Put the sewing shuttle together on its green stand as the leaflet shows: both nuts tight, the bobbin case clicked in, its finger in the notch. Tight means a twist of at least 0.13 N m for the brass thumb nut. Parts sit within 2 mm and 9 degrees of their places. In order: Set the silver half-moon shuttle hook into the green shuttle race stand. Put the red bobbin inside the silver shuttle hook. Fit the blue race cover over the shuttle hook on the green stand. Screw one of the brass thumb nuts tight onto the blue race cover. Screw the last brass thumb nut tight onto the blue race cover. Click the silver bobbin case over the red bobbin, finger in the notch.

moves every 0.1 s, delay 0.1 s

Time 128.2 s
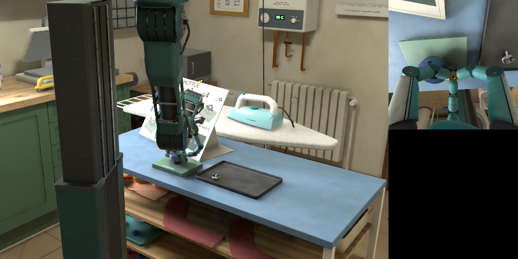C519 R496659637500600500539500408016t500483635i514508635m486508636e491608557

R500500500500445501500
R500500501500444500500
R501500501500445500500
R500500500500446500500
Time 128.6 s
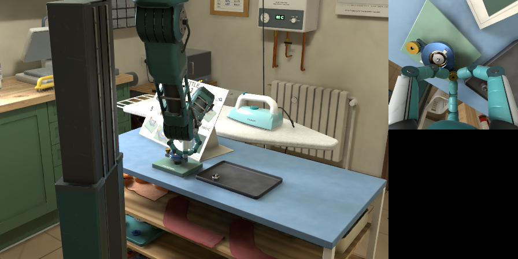C519 R497659637501600500594500466018t500483635i515509635m485508636e496603567

R500499500500449500500t500502501i499499501m502499500
R499499500499469501500t500502500i498499499m503498498
R500499500499495501500t500506497i491495495m509495494
R501500500500523500500t500510493i486492489m515491488
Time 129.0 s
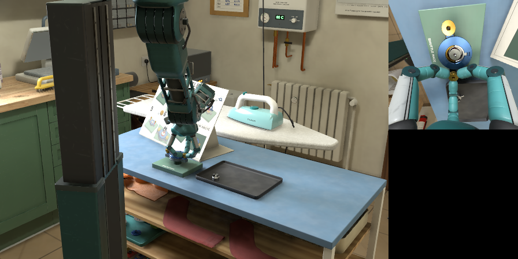C519 R496659637500600500594500533016t500484636i515508636m486508636e498595579

R500500500500544499500t500507495i489494492m512493491
R500500500500553500500
R500500500501555500500t500508494i488493491m513492490
R500500500500556500500t500510494i487492490m515491489
